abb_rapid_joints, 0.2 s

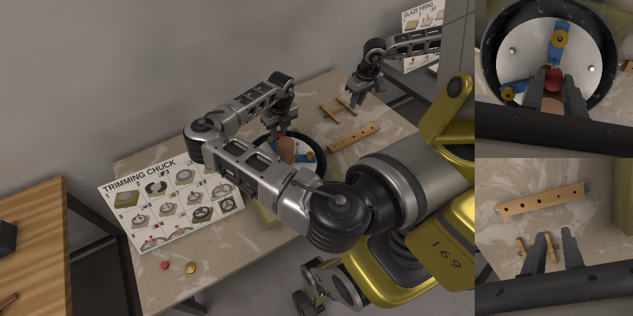R joints 93 52 -108 102 -92 74 -130, 441 -244 223, 0 0 -100, 0 100 0, 22. L joints 88 28 -98 97 -94 82 69, 442 87 240, 0 1 -100, 0 -100 -1, 25. Torso joints 473. Base. Camera -45 386 895, 57 -16 -80, -42 -90 -12
T_ROB_R: MoveAbsJ [93.0,51.9,-108.1,102.4,-91.7,74.3,-129.7], vmax, fine, tool0;
T_ROB_R: g_MoveTo 21.7;
T_ROB_L: MoveAbsJ [87.6,28.1,-97.5,97.0,-93.5,81.9,69.2], vmax, fine, tool0;
T_ROB_L: g_MoveTo 24.6;
Set_torso [472.5];
Set_base [0.0,0.0,0.0];

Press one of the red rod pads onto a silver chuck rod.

T_ROB_L: MoveAbsJ [87.2,28.0,-97.8,96.9,-93.9,81.5,69.2], vmax, fine, tool0;
T_ROB_L: g_MoveTo 0.0;
Set_base [0.2,0.0,0.0];
